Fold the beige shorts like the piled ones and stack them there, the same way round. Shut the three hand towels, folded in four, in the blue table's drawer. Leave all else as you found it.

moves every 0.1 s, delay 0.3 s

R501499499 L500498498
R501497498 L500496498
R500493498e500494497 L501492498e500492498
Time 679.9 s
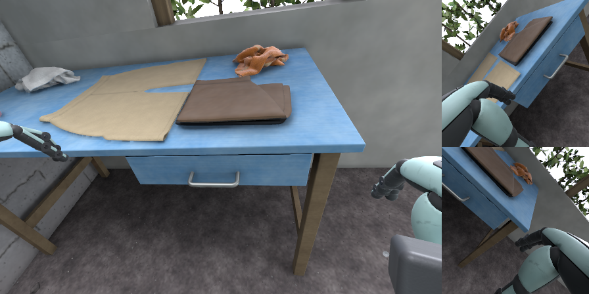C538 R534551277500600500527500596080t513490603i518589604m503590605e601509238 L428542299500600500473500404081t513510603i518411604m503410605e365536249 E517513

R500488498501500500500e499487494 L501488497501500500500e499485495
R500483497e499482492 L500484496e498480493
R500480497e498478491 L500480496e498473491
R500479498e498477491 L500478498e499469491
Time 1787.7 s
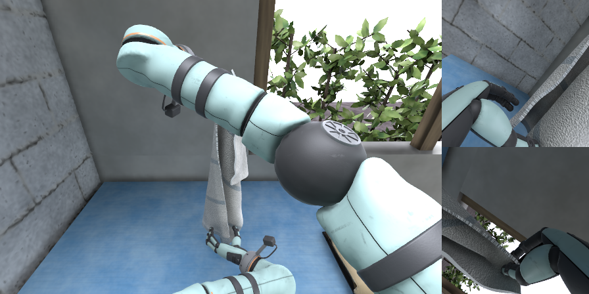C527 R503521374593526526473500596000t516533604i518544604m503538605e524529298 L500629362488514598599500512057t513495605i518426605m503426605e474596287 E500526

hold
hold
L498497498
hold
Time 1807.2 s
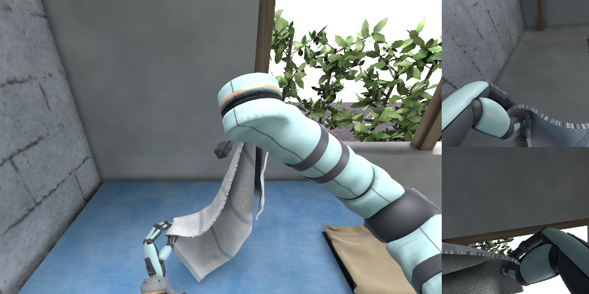C527 R522536358551563559473447580000t516533604i517544605m503538605e568560308 L466608348546488588568569475000t513463602i518456604m507454604e404619261 E500526

R506502497502499504500 L497492500502503509500
R506502497502499504500 L497492501502504509500
R507503497502499504500 L496492501502504509500
R507503497502499504500 L496492501502503510500
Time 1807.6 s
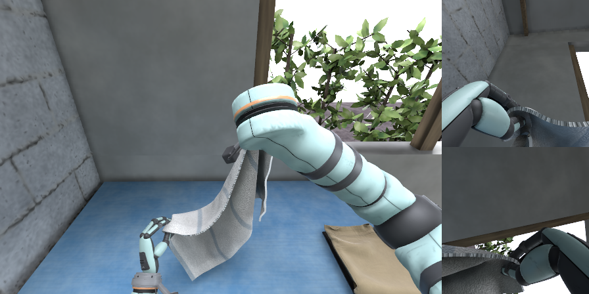C527 R524538357545564562475443578000t516533604i517544605m503538605e572563307 L465606349551492586556579474000t513463602i518457604m507454604e398615262 E500526

R507503497502499503500 L497492500502503510500
R507503497502499504500 L497492500502503509500
R507503497502499504500 L496492501502503509500
R507503496502499504500 L496492501502503509500
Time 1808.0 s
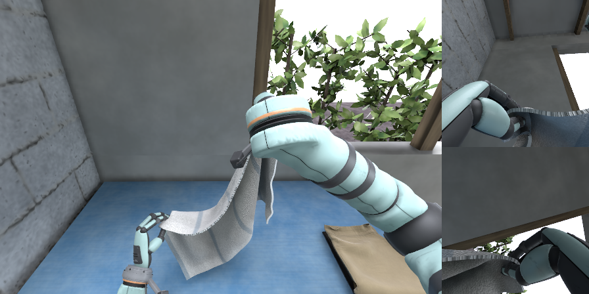C527 R527539357541565564477439576000t516533604i517544605m503538605e577565305 L463603350556498583542587474000t513463602i518457604m507454604e392609264 E500526

R507503497502499504500 L496492500502504509500
R507504497502499504500 L496492500502504509500
R507504497502499504500 L496492501502503510500
R508504497502499504500 L496492501502503510500
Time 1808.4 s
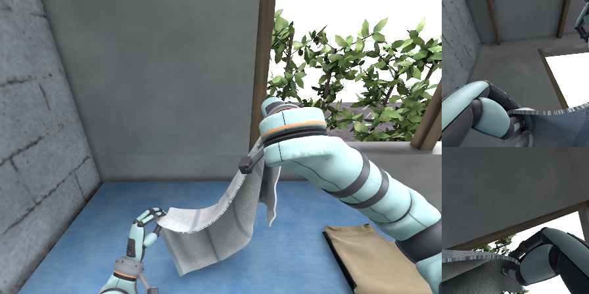C527 R529541356536565567480435574000t516533604i517544605m503538605e581568303 L461601350560503580529592475000t513463602i518457604m507454604e386603265 E500526

R508504497502499504500 L496491501502503509500
R507504497502499504500 L497491501502503509500
R507504497502499504500 L496492501502503509500
R508503497502499504500 L496492501502503509500
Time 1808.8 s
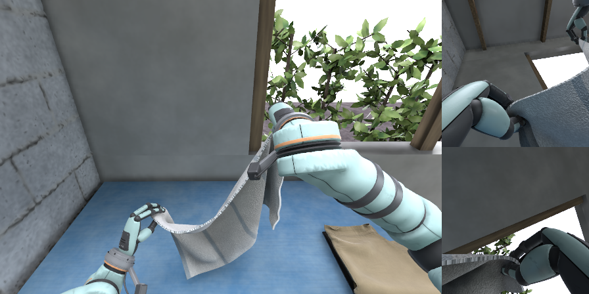C527 R532544355531565569483432571000t516533604i517544605m503538605e586571301 L460598351563510577513596477000t513462602i518457604m507454604e382596266 E500526

R506503497501499503500e512500494 L497494500502503507500t506468478
R504501498501499502500e509499496 L498496499501502505500
R502500499 L499497499
R501499499
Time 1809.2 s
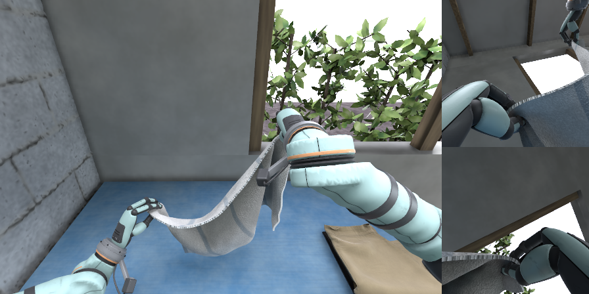C527 R535546355525565572485429569000t516533604i517544605m503538605e591572298 L458595352565516575499598479000t513462602i518457604m507454604e378589267 E500526

hold
L501498499
hold
hold
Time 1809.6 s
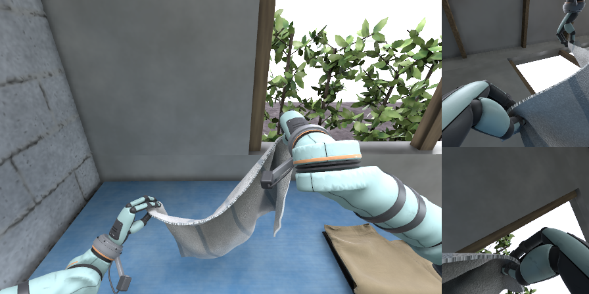C527 R535547355524565572486429569000t516533604i518544605m503538605e592572297 L457595352565518574496598480000t513462602i518457604m507454604e378588267 E500526

hold
R501499499
hold
R501498499
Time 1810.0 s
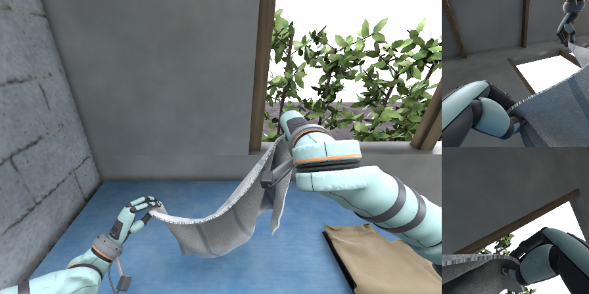C527 R535547355524565572486429569000t516533604i518544605m503538605e592572297 L457595352565518574496598480000t513462602i518457604m507454604e378588268 E500526

hold
hold
hold
L501498499e503512494
